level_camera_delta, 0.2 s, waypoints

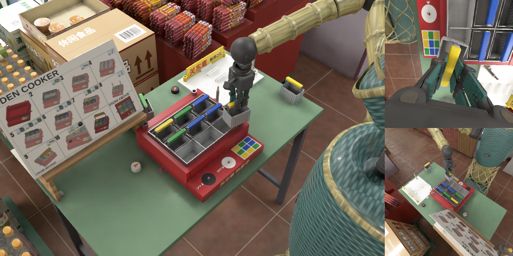R 168 1003 1020, 1 100 0, -48 1 87, 16. Base. Camera 1233, 0 75 66, 100 0 0

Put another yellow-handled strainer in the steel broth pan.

R416502446500472501484 B500500500
